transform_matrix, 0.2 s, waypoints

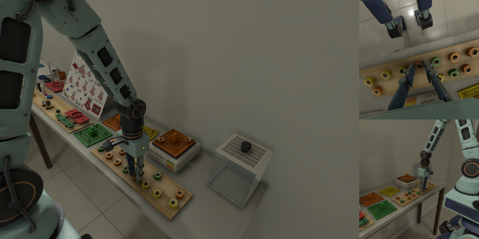R 353 21 839, 0 0 -100, 1 100 0, 31. Base. Camera 43 -376 1401, 69 49 -54, 62 -78 8
matrix: -1.000 0.011 0.004 0.353 0.011 1.000 -0.001 0.021 -0.004 -0.001 -1.000 0.839; gripper: 0.031
base: 0.000 0.000 0.000

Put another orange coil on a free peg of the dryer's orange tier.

matrix: -1.000 0.011 0.004 0.356 0.011 1.000 -0.001 0.020 -0.004 -0.001 -1.000 0.852; gripper: 0.027
